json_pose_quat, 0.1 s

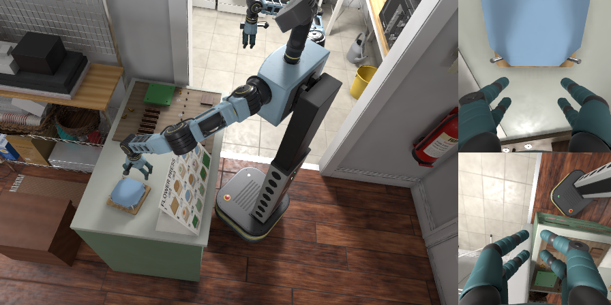R 420 -249 1147, 0 0 -100, -71 70 0, 16, tips 19 -16 131, 19 16 131, -19 16 131, -19 -16 131. L 372 569 881, 0 1 -100, 93 36 1, 78, tips 18 48 131, 19 -47 131, -19 -47 131, -19 47 131. Base. Camera -326 913 2142, 30 -47 -83, -75 -65 9
{"right": {"position": [0.420, -0.249, 1.147], "rotation": [0.002, 0.385, -0.923, 0.002], "gripper": 0.016, "thumb": [0.019, -0.016, 0.131], "index": [0.019, 0.016, 0.131], "middle": [-0.019, 0.016, 0.131], "ring": [-0.019, -0.016, 0.131]}, "left": {"position": [0.372, 0.569, 0.881], "rotation": [0.000, 0.567, 0.824, 0.003], "gripper": 0.078, "thumb": [0.018, 0.048, 0.131], "index": [0.019, -0.047, 0.131], "middle": [-0.019, -0.047, 0.131], "ring": [-0.019, 0.047, 0.131]}, "base": [0.000, 0.000, 0.000]}

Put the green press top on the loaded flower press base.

{"right": {"position": [0.420, -0.250, 1.147], "rotation": [0.002, 0.385, -0.923, 0.001], "middle": [-0.019, 0.017, 0.131]}, "left": {"position": [0.372, 0.569, 0.912], "rotation": [0.000, 0.567, 0.824, 0.001], "gripper": 0.080, "index": [0.019, -0.048, 0.131], "middle": [-0.019, -0.048, 0.131], "ring": [-0.019, 0.048, 0.131]}, "base": [0.000, 0.000, -0.001]}
